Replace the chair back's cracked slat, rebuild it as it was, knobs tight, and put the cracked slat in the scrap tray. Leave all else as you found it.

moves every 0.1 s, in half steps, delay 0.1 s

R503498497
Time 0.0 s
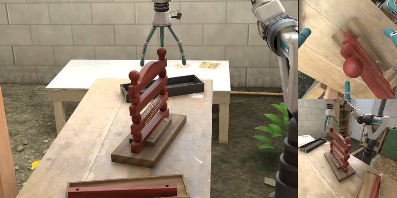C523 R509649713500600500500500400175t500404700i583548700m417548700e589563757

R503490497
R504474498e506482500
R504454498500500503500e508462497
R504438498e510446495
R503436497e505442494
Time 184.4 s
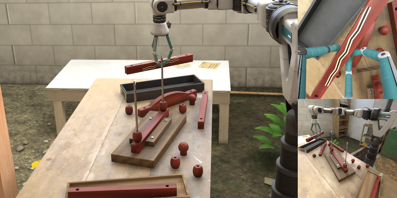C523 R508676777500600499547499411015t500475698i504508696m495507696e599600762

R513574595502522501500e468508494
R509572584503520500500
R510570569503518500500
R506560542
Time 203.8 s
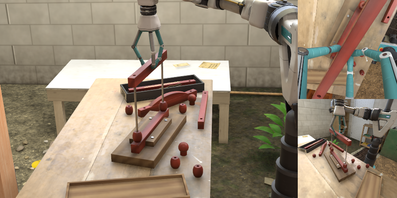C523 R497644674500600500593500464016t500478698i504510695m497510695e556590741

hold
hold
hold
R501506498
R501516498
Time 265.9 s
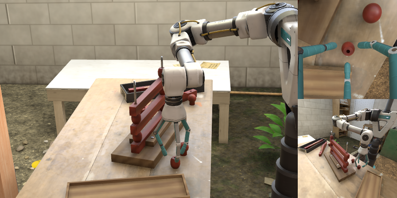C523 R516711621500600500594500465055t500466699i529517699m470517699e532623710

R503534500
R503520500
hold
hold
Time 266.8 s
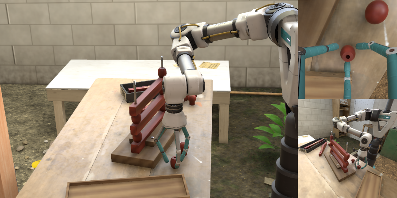C523 R516717622500600500594500465041t500473699i523513699m476514699e533627710

Rt500502499i495498498m505498498
R501500498t500515494i478488491m522487491
R501500498t500529487i461478480m539477480
Rt500536484i455474474m546474474
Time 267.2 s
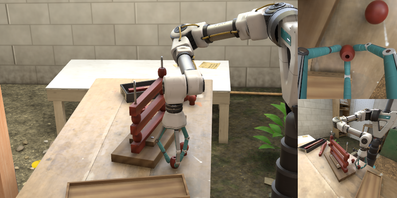C523 R516717622500600500594500465030t500479698i518510699m481511699e533627710

Rm546473474
Rt500532487
Ri455473475m545471474
hold
hold
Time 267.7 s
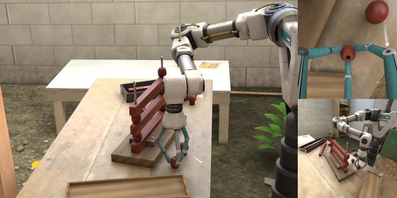C523 R516717622500600500594500465028t500481697i518511698m482512699e533627710

R501474498
R500446500
R496412502
R495390503
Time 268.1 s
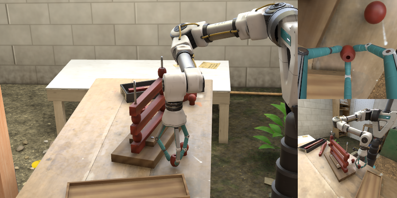C523 R516713622500600500594500465028t500481697i518511698m482512699e533625710

R488376505
R482370508
R480368512e497422513
R480368512e500420513
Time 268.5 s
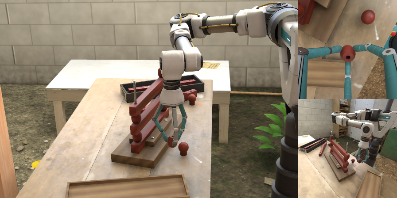C523 R514693623499600500594501465028t500481697i518511698m482512699e532614713

R478368510
R477368512
R473370513i455474475m545470474
R467372517
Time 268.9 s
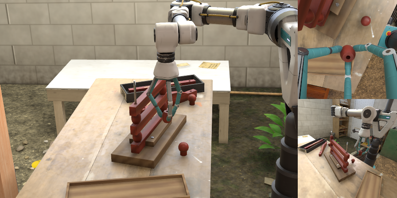C523 R510673625499600500594501465028t500481697i518511698m482512699e532601714

R456378523
R448384530e510440503
R438392536
R429400540e511438499
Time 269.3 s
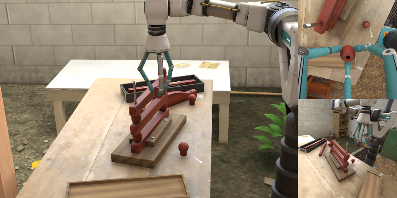C523 R502648630500600500594500465028t500481697i517511698m481512699e533590715

R420418545e511442496
R417438545e507460495
R433474538e501490498
R455498525e497502497
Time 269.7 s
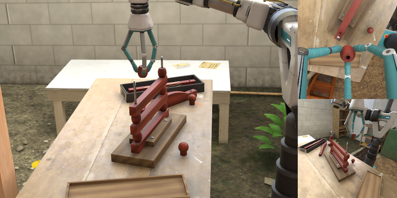C523 R488633637500600500594500465028t500481697i517511698m481512699e535580714

R480510512e497508500
Rt500531488m546471473
hold
hold
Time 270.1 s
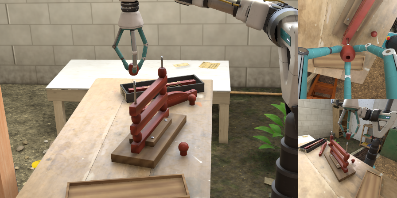C523 R482633641500600500594500465028t500481697i517511698m481512699e534580714

hold
hold
hold
R504498498
hold
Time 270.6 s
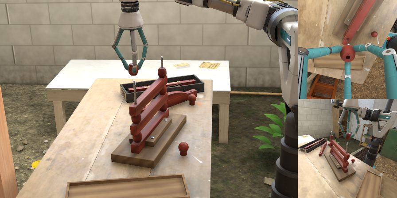C523 R482633641500600500594500465028t500481697i517511698m481512699e534580714

R504498498
hold
hold
R504514495
R505528497
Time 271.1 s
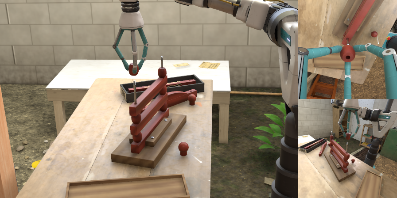C523 R482634641500600500594500465028t500481697i517511698m481512699e534580714

R505534497
R504526498
R503520497
R503514497
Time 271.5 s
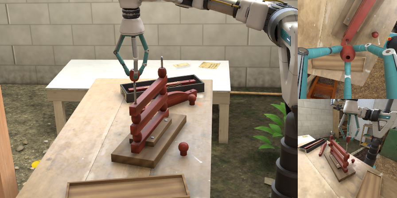C523 R483639641500600500594500465028t500481697i517511698m481512699e534583715

R503508497
hold
Rt500530489i455474474m546470472
hold
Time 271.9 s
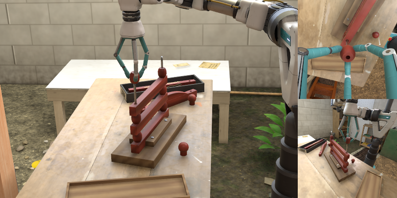C523 R483641641500600500594500465028t500480697i517511698m481512699e534584715

R501498498
hold
hold
hold
hold
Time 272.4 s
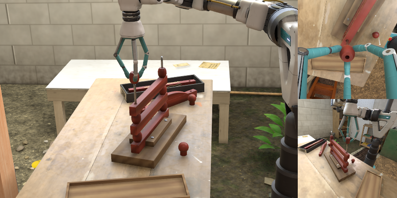C523 R483641641500600500594500465028t500480697i517510698m481510699e534584715

hold
R501512498
R501530498
R501552498
R501564498
R501572498e499532507
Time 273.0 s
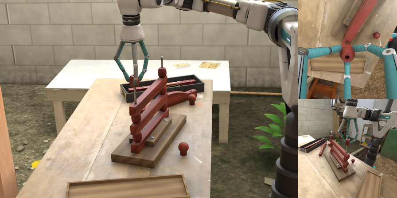C523 R482646641500600500594500465028t500480697i517510698m481510699e534587716

R501572498
R501558498
R501544498t500524492i466480484m537478482
R501522498t500508498i488493496m513492496
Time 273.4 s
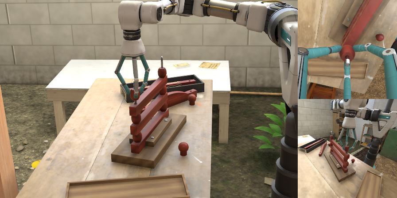C523 R483658641500600500594500465028t500480697i517510698m481510699e534592717

R501508498t500499500i501500500m499500500
Rt500499500i501501500m499500500
Rt500499500i501501500m499500500
Rt500498500i501501500m499500500
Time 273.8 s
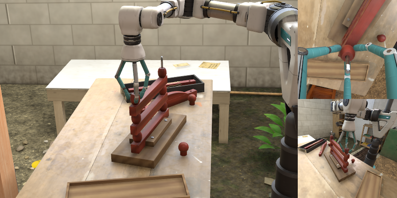C523 R482661641500600500594500465032t500478698i519511698m480512699e534594717

Rt500495500i505502500m495502500
Rt500493501i506503500m494503500
Rt500496501i505502501m496503500
Rt500498501m499501500
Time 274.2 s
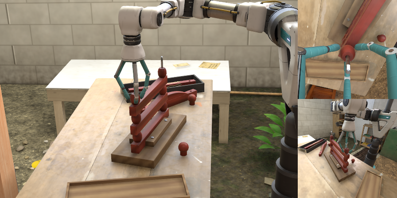C523 R482661641500600500594500465040t500474698i523513699m476513699e534594717

Rt500499501
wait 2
R503474497500502500500t500494500i505503500m495503500
R503446497500504500500t500489500i510506500m491506500
R503410497500508500500
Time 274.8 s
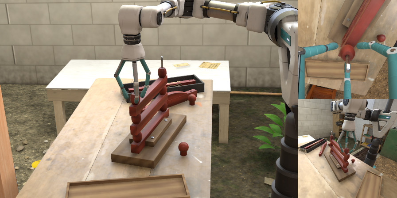C523 R482661641500600500594500465050t500468700i527515700m473516699e534594717

R504390501500510500500i505503500m495503500e505444494
R508384518500510500500
R515392544500512500500
R525426579500512500500
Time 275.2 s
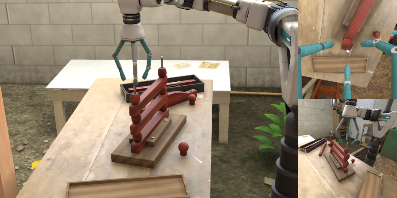C523 R483641643500600500591500459069t500459700i536520699m465521699e535585717

R533462607500512500500
R538490622501512498500
R540498626501510498500e573516586
R539502623501510498500e582512583
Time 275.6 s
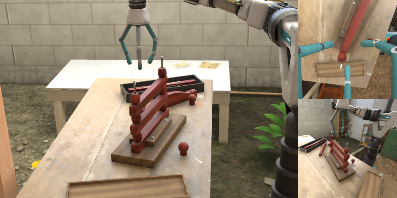C523 R488635662500600500588500452069t500459700i536520699m465521699e544583729

R539502623500510500500
R539502623501512498500
R538500625501512498500
R539500623503510500500
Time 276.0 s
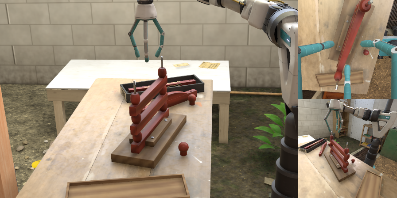C523 R495635684500600499585500447069t500459700i536520699m465521699e559586743

R539502623502510501500
R538502625502510501500e588522548
R538502625501510498500e587522543
R538502625501510498500e582520536
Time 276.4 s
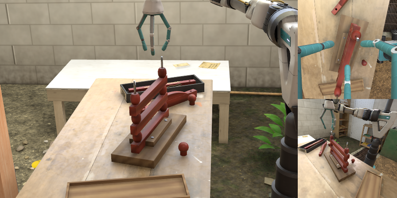C523 R501636707499600500581500441069t500459700i536520699m465521699e574590753

R538508622501512498500e579522531
R534530611500512500500
R532558595502512501500
R526588577503510500500
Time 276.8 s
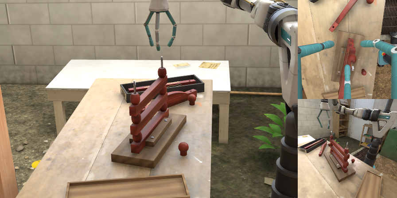C523 R507638726500600499577500437069t500459700i536520699m465521699e588594759

R522604564503510500500
R520612557501510498500
R519614555500512500500
R519614558502512501500
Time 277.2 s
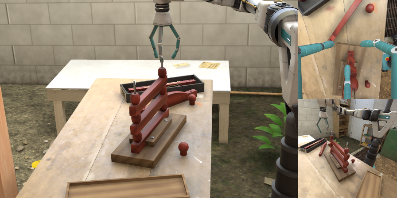C523 R511658741501600500572499431069t500459700i536520699m465521699e599599761

R519614558502512501500
R519614558502510501500
R520612557502510501500
R517606548500510503500
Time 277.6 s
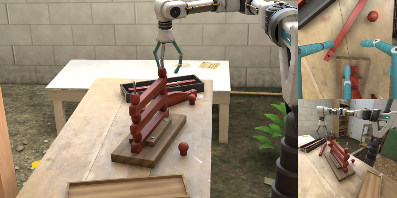C523 R514679751501600500568499426069t500459700i536520699m465521699e605602762

R514596539502508501500
R509576523502506501500
R507558511502504501500
R503532503
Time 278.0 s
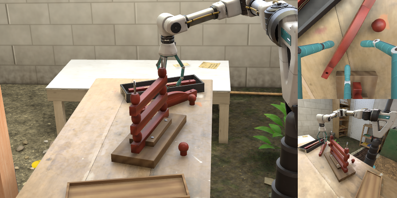C523 R516695758500600500564500423069t500459700i536520699m465521699e606604763

R504514498500502500500
hold
hold
R501496498
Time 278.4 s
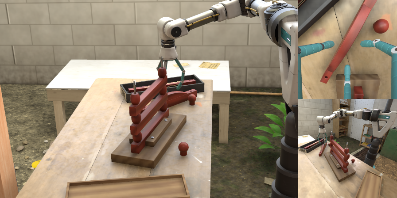C523 R516700758500600500563500422069t500459700i536520699m465521699e606604763

R501498498
R501516498
R501538498
R501556498
R503564500500498500500
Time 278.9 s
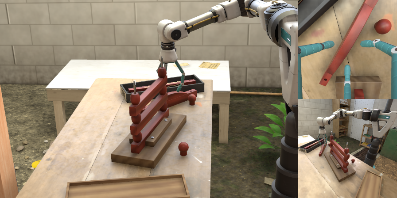C523 R516704759500600500563500422069t500459700i536520699m465521699e605605762

R501560498
R503550500
R501530498
hold
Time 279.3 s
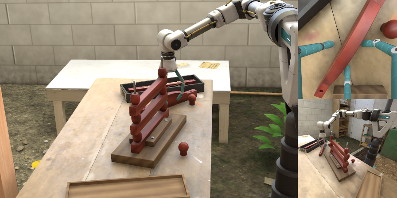C523 R516714759501600500564499423069t500459700i536520699m465521699e602607762

hold
Rt500503500i497499500m502499500
Rt500509500i493496500m507496500
Rt500512500i490494500m510494500
Rt500512500i490494500m510494500
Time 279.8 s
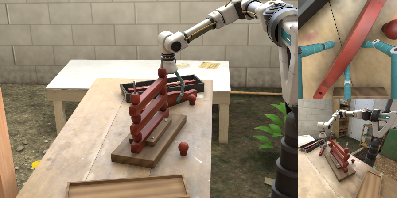C523 R516715759500600500564500423066t500461700i534520700m465520699e602607762

Rt500513500i489494500m510494500
Rt500512500i489494500m510494500
Rt500506500i496497500m509495500
Rt500514495i485490494m515490495
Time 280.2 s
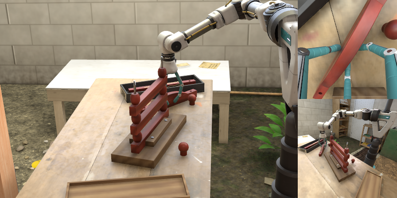C523 R516715759500600500564500423035t500477700i520513700m479513700e602607762

Rt500529488i469479484m529480485
Rt500541481i457471475m539472476
Rt500541481i470472481m529472481
Rt500538483i471474481m529475481
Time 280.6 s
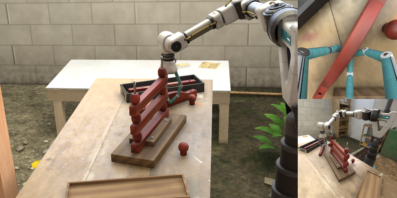C523 R516716759500600500564500423018t500478699i505511695m494511695e602607762

Ri472474481
hold
hold
hold
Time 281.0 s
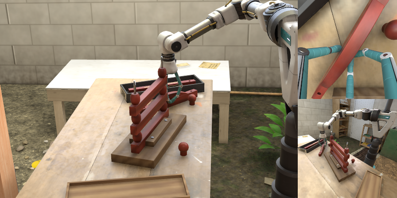C523 R516716759501600500564500423018t500479698i503512694m495512695e602607762

hold
R501492498
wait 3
R503472497
R503444497
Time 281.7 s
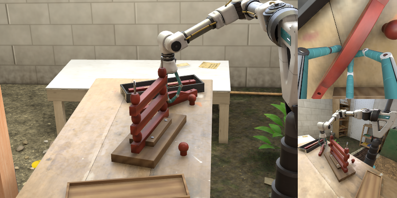C523 R516715759501600500564500423018t500479698i503512694m495512695e602607762

R501408496
R502384494502498501500
R500370487502496501500
R497366479500494500500
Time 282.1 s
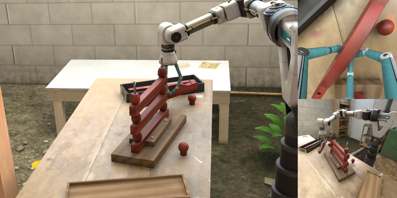C523 R516703759500600500564500423018t500479698i503512694m495512695e605605762

R495368466498490499500
R493370459498486499500i473472481m529474481
R492370454500484500500
R491370453500484500500
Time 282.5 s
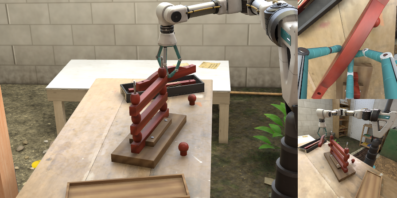C523 R515683755500600500567500426018t500479698i503512694m495512695e607602763

R491372453500484500500
R491372453500486500500
R492372451500486500500
R491374445500484500500e451480492
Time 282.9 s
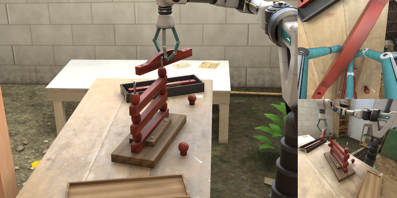C523 R513658746499600500575500434017t500479698i503512694m495512695e603601762

R488382437501484498500
R486392425501484498500
R481422405500484500500
R476450387500484500500
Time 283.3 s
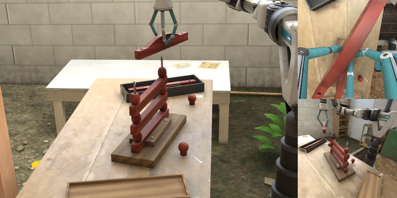C523 R511637736500600501581501441017t500479698i503512694m495512695e593597760

R473476374498484499500
R473488369498484499500
R474494367500484500500
R473496369500484500500
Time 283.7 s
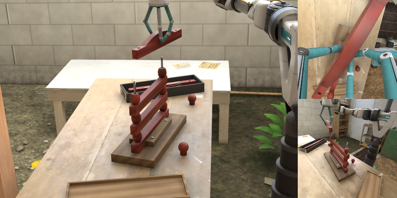C523 R506631715500600500586500449017t500479698i503512694m495512695e579595755

R473496369500484500500
R473496369500484500500
R474494373499486502500
R477496383499488502500
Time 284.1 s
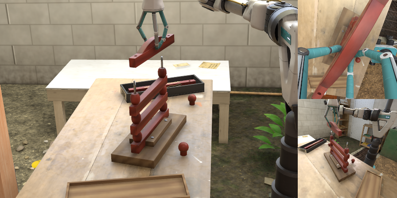C523 R501631695500600501590500457017t500479698i503512694m495512695e563594747

R483506412499490502500
R490516444
R498516475t500537485m529473480
hold
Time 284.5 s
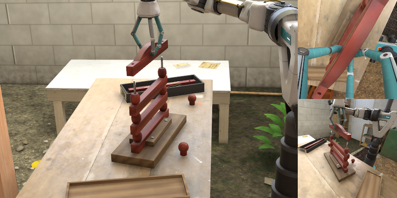C523 R497632675500600501593500464017t500479698i503512694m495512695e552594739

hold
Re526430512
hold
hold
hold
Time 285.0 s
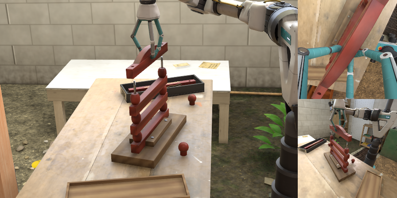C523 R496634674500600500593500464017t500479698i503512694m495512695e552595739

hold
R504498498
Ri473471480e526432512
Re526430512
Re525430511
Re525430511
Re525430511
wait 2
R503504497500498500500
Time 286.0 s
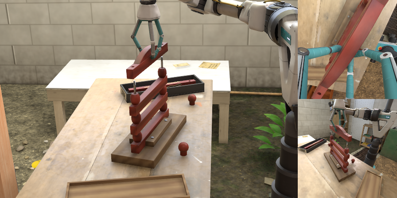C523 R497634674500600500593500464017t500479698i503512694m495511695e552595739

R501512498500496500500e508500506
R501516498e511496509
R501514498500498500500e512492510
R503514497e512494510
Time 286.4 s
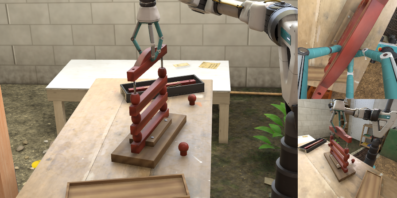C523 R496637674500600500594500466017t500479698i503512694m495511695e553595739

R503514497e512494510
R501512498e509490505
R503512497e509490505
R503506497
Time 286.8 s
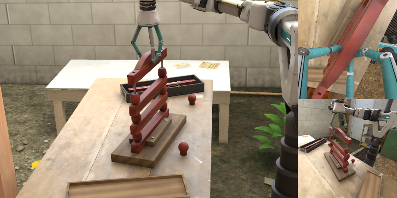C523 R496640674500600500594500466017t500479698i503512694m495511695e554593740

hold
hold
hold
hold
R503500500
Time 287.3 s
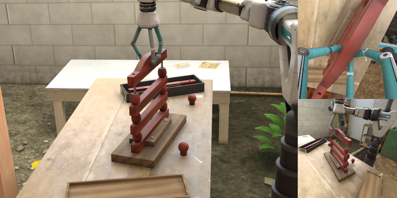C523 R496641674500600500594500466017t500479698i503512694m495511695e555592741

R503506500
R503510500
R503510497
R503506497
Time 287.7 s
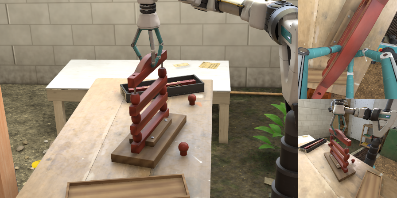C523 R496643675500600500594500466017t500479698i503512694m495511695e555593741

hold
hold
hold
R503504497t500536485i474470480
R503512497
